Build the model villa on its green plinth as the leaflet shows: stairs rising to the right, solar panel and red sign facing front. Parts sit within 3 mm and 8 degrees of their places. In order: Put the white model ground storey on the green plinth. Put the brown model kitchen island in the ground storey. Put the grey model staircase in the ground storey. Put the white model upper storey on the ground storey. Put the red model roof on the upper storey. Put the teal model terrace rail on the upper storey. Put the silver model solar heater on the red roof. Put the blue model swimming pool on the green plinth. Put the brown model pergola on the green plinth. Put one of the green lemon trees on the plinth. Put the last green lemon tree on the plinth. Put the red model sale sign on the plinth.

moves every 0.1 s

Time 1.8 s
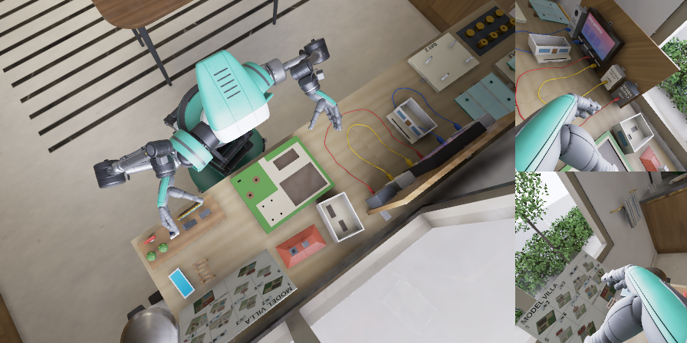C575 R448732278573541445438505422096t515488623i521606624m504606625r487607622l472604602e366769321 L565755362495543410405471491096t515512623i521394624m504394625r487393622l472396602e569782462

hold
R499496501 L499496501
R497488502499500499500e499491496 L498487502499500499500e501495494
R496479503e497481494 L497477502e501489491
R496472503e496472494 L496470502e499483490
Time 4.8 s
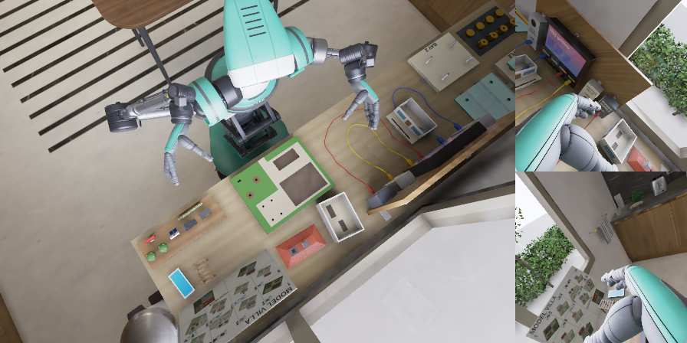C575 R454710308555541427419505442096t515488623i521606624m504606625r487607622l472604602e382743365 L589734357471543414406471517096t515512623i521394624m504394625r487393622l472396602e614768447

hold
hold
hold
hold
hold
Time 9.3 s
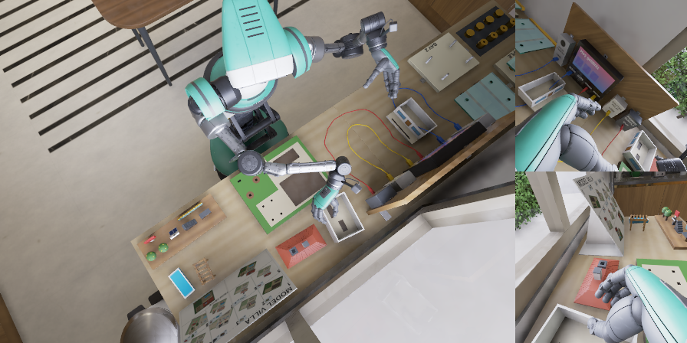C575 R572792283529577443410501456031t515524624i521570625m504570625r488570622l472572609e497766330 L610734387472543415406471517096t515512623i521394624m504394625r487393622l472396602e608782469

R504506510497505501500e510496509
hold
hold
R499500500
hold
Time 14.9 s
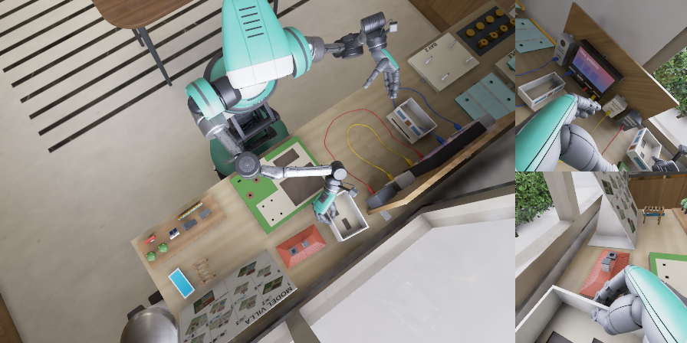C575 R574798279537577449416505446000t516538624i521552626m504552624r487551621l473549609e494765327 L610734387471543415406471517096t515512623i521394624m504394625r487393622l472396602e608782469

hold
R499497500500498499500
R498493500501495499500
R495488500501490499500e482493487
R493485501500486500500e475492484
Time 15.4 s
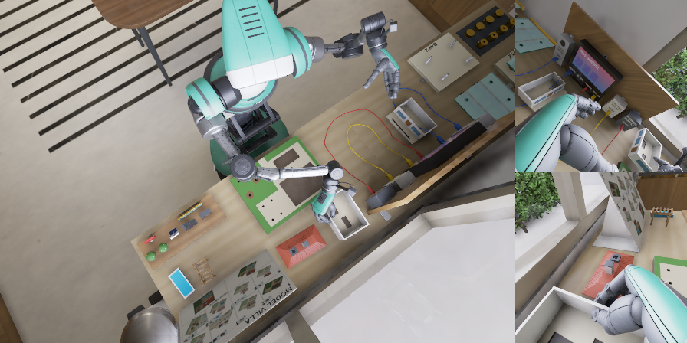C575 R573795279543577453422506438000t515537624i519552626m504552625r487551621l474548608e490764324 L610734387471543415406471517096t515512623i521394624m504394625r487393622l472396602e608782469

R492484502500483500500i500482491l500501500e470493482
R492486505500481500500e468496483
R491487506500480499500e466497484
R491487508500480499500
R491490510500480500500
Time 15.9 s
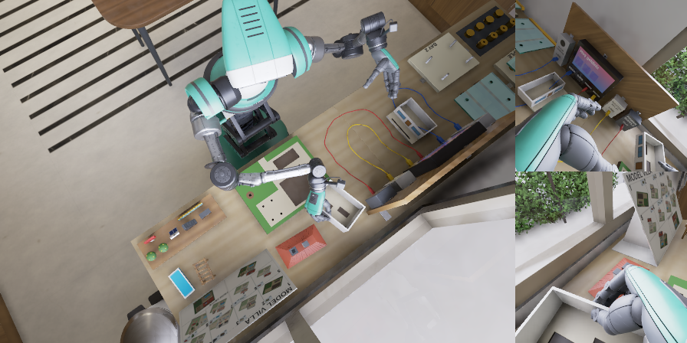C575 R569788282556577470447506415000t515537624i520552625m504552625r487551621l473550608e473762316 L610734387471543415406471517096t515512623i521394624m504394625r487393622l472396602e608782469

R492492511500480500500
R492494511501480500500
R492495511501480499500
R493496511500480499500e470500495
R493497512500480500500
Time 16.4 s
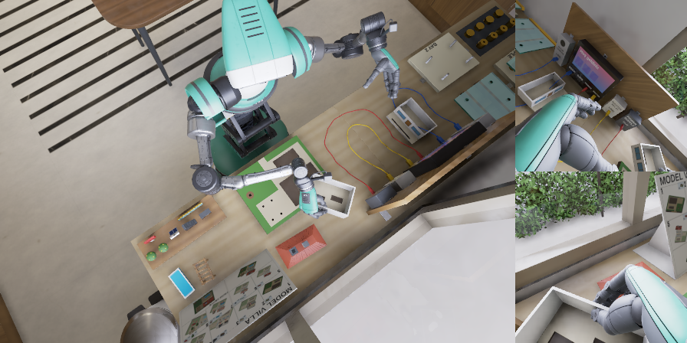C575 R566786289564576491480505402000t515537624i520552625m504552625r487551621l473550608e458762313 L610734387471543415406471517096t515512623i521394624m504394625r487393622l472396602e608782469

R493498512500480500500
R494498512501480500500
R494500512501480499500
R494500512500480499500
R494501512500480500500
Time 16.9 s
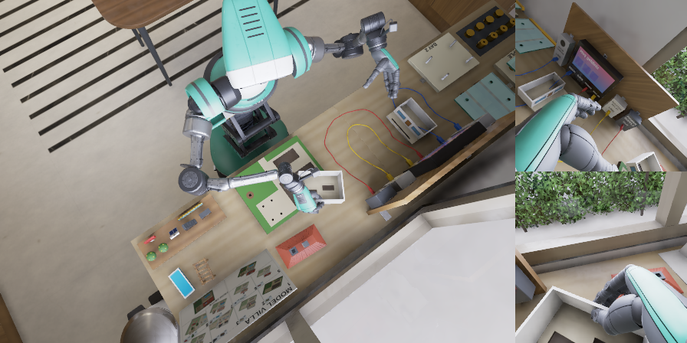C575 R563786296563576514515505401000t515537624i520552625m504552625r487551622l473550608e445764312 L610734387471543415406471517096t515512623i521394624m504394625r487393622l472396602e608782469

R495501512501480500500r500498500e483500502
R496503511501480500500e485500502
R496504510500480499500e487501502
R496506510500480499500r501496499
R496506509500480500500
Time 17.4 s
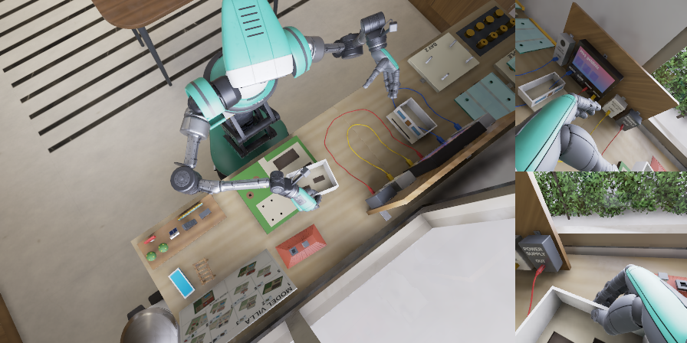C575 R561788302555576535549505413000t515537624i520552625m504552625r487551622l473550608e438765313 L610734387471543415406471517096t515512623i521394624m504394625r487393622l472396602e608782469

R496508509500481500500
R497510508500483500500
R498513505501488500500
R499516503
R499514501500498500500
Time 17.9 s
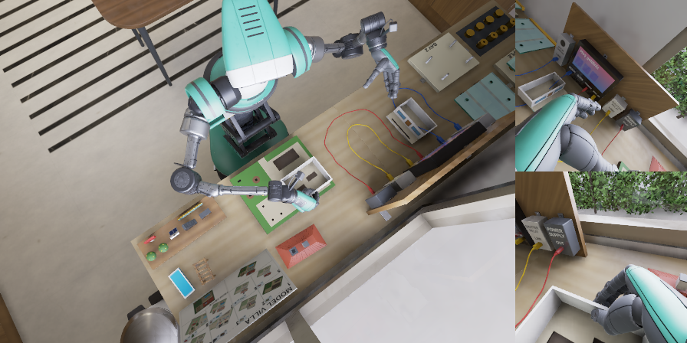C575 R560795305546576546566505425000t515537624i520551625m504552625r487551623l473550608e437769314 L610734387471543415406471517096t515512623i521394624m504394625r487393622l472396602e608782469

R499507500
hold
hold
hold
R500500501501500501500
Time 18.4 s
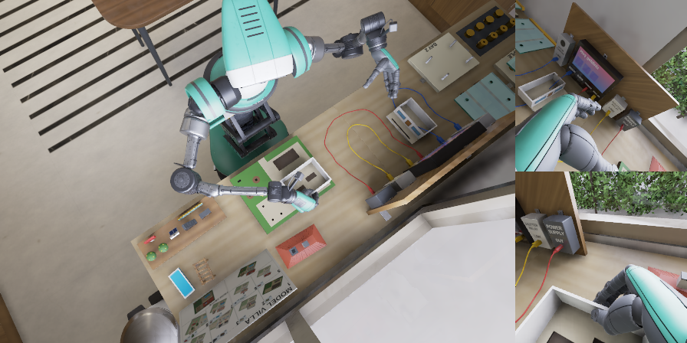C575 R559796305546576546566505425000t515537624i520551625m504552625r487551623l473550608e437770314 L610734387472543415406471517096t515512623i521394624m504394625r487393622l472396602e608782469

R500502501501501502500
R500504501501501503500
R500505501501501503500
R500504500501500503500
R500504500501500503500
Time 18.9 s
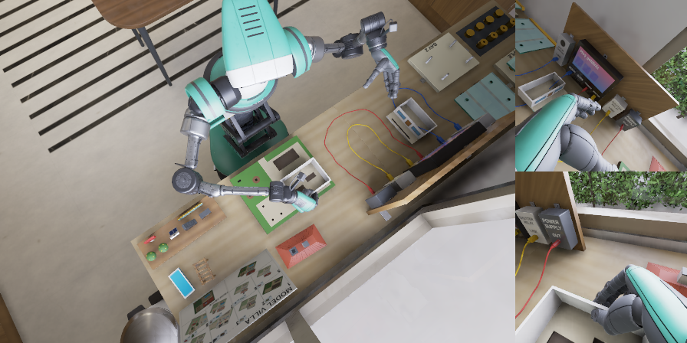C575 R560798305543577546565509425000t515537624i520551625m504552625r487551623l473550608e438770314 L610734387471543415406471517096t515512623i521394624m504394625r487393622l472396602e608782469

R500503501
R500503501
R500503500
R500503500
R500503500
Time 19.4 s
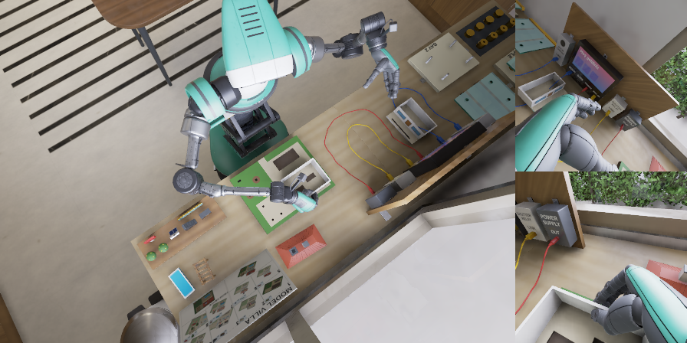C575 R560800305542578547565510425000t515537624i520551625m504552625r487551623l473550608e439770314 L610734387471543415406471517096t515512623i521394624m504394625r487393622l472396602e608782469

R500503501
R499502500
R499502500
R499502500
R500503500
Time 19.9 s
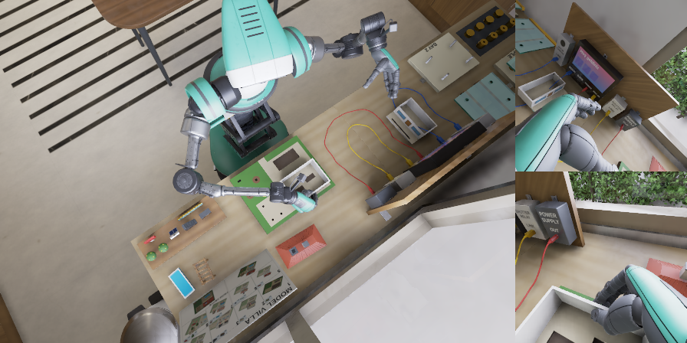C575 R559802306542578547565510425000t515537624i520551625m504552625r487551623l473550608e438771314 L610734387471543415406471517096t515512623i521394624m504394625r487393622l472396602e608782469

R500502500
hold
hold
Rt501516494i500491496m500498499r500498499
Rt499500500i500499500m500499500r500499500
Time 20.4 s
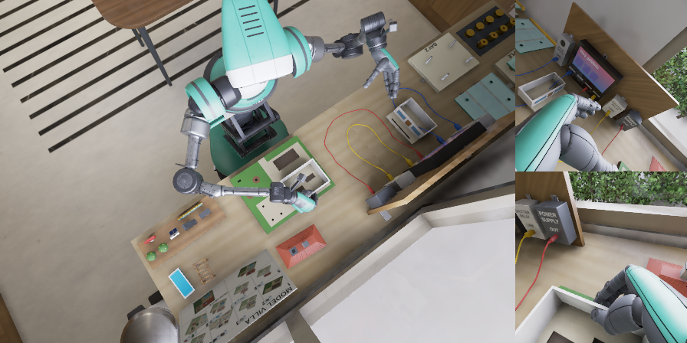C575 R559802306542578547565510425000t515536624i521552625m504552625r487551622l473550608e438771314 L610734387471543415406471517096t515512623i521394624m504394625r487393622l472396602e608782469

Rt500499500i500501500m500501500r500501500l500501500
R500501501t500499500i499502500m500502500r500502500l500502500
Rt500499500i500503500m500503500r500503500l500503500
Rt500498499i500503500m500503500r500503500l500504500
Rt500493499i500511500m500509500r501510499l498511501
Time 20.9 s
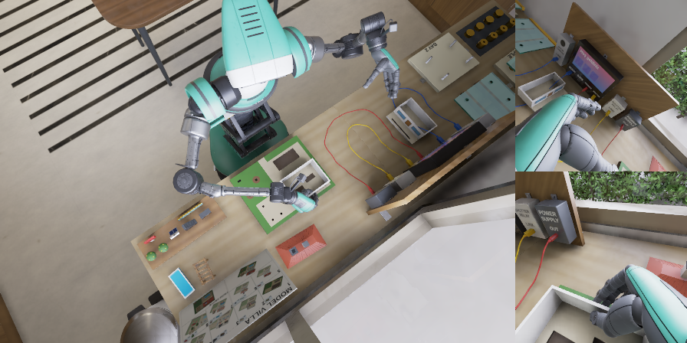C575 R559803306542578547565510425007t515533624i520556626m504556625r487555623l473554608e438771314 L610734387471543415406471517096t515512623i521394624m504394625r487393622l472396602e608782469

R500499500t500495500i500509500r501508499l499511501
Rt500498500r500508499l500510500
hold
R499496499t500501500
R498491498
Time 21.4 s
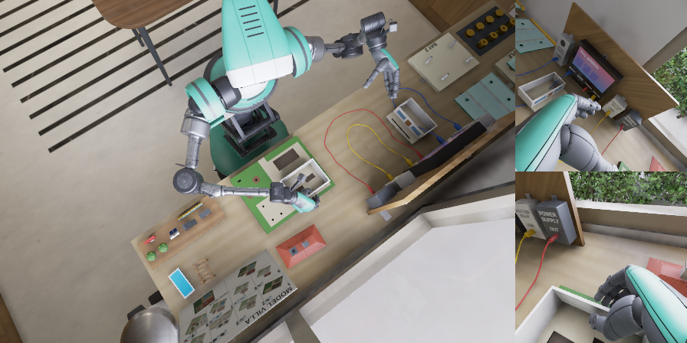C575 R559802305542578547565510425018t515530624i520564626m504563625r488564621l473565609e438771314 L610734387471543415406471517096t515512623i521394624m504394625r487393622l472396602e608782469

R496483496e497490499
R494475494
R493473493
R494476494
R496484496
